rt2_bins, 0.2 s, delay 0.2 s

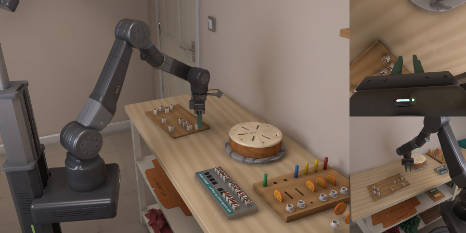R 534 291 75, 0 -1 -100, -14 -99 1, 27. Base. Camera 340 -1179 802, 5 91 -42, 100 -7 -4

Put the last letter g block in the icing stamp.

0 127 147 123 127 128 132 192 128 128 128
